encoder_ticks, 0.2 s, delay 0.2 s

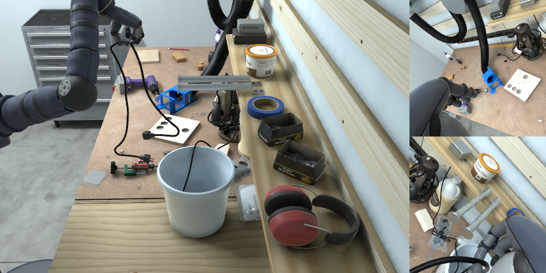R joints 133 59 -83 95 81 -115 55, 464 -376 597, 0 0 -100, 87 -49 0, 0, tips 18 36 106, 19 53 108, 7 45 63, -10 43 56, -22 42 51. L joints 159 2 -93 59 119 -105 61, 370 -51 734, 0 0 -100, -100 0 0, 96, tips 15 12 123, 21 -106 124, 4 -106 125, -13 -107 122, -28 -104 102. Torso joints 853. Camera -212 -1338 1044, 60 57 -56, 69 -72 0
3567,2725,1108,3128,2975,738,2676,0,18,36,106,19,53,108,7,45,63,-10,43,56,-22,42,51,3858,2067,995,2721,3400,857,2738,96,15,12,123,21,-106,124,4,-106,125,-13,-107,122,-28,-104,102,853

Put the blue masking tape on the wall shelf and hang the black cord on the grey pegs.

3592,2718,1052,3090,2974,778,2648,0,20,56,94,23,35,96,7,45,63,-10,43,56,-21,41,52,3858,2066,995,2718,3400,856,2736,96,15,12,123,21,-106,124,4,-106,125,-13,-107,122,-28,-104,102,852
